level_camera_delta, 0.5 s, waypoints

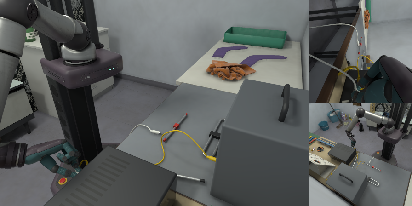R -223 468 420, 72 66 -22, 46 -21 86, 0, tips 16 34 125, 17 50 125, 6 44 70, -9 40 62, -21 39 56. Base. Camera 522, -1 52 86, 100 2 0

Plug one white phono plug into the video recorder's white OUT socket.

R515499495499500499500t501519494i503486494m500500495r500500496l500501497 B500500500
